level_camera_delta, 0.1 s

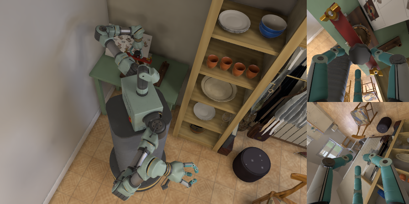R 248 1091 314, 83 56 1, -9 11 99, 30, tips 0 -23 147, 20 11 147, -20 11 147. L -42 1425 1400, 0 100 0, 42 0 91, 72, tips 0 44 147, 38 -22 147, -38 -22 147. Base. Camera 1713, 5 84 55, 100 -6 0

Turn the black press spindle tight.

R500500500500500500501t500500500i500501500m500501500 L499499460499500500499t500500500i500500500m500500500 B500500500
